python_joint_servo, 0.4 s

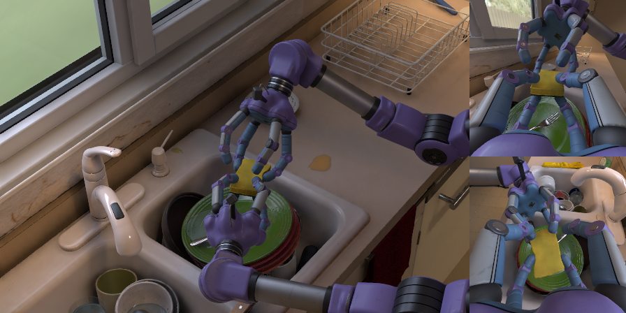R joints 42 18 77 -156 120 -143, 734 -212 173, 27 74 -62, 51 -65 -56, 85, tips 0 -51 179, 52 0 179, 0 53 179, -54 0 179. L joints 53 -12 30 113 -96 68, 734 -163 140, -1 -100 0, -71 1 70, 51, tips 0 35 179, 35 0 179, 0 -35 180, -35 1 179. Camera 502 1104 1362, 15 -74 -66, -98 -17 -3
right.servo_j([0.740, 0.311, 1.344, -2.722, 2.098, -2.499])
right.gripper.move(0.085)
right.move_thumb(0.000, -0.051, 0.179)
right.move_index(0.052, 0.000, 0.179)
right.move_middle(0.000, 0.053, 0.179)
right.move_ring(-0.054, 0.000, 0.179)
left.servo_j([0.931, -0.212, 0.522, 1.967, -1.674, 1.181])
left.gripper.move(0.051)
left.move_thumb(0.000, 0.035, 0.179)
left.move_index(0.035, 0.000, 0.179)
left.move_middle(0.000, -0.035, 0.180)
left.move_ring(-0.035, 0.001, 0.179)

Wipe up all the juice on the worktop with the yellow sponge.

right.gripper.move(0.082)
right.move_middle(-0.001, 0.049, 0.178)
right.move_ring(-0.049, 0.002, 0.178)
left.gripper.move(0.054)
left.move_thumb(0.000, 0.037, 0.178)
left.move_index(0.037, 0.000, 0.178)
left.move_middle(0.000, -0.037, 0.179)
left.move_ring(-0.037, 0.001, 0.178)
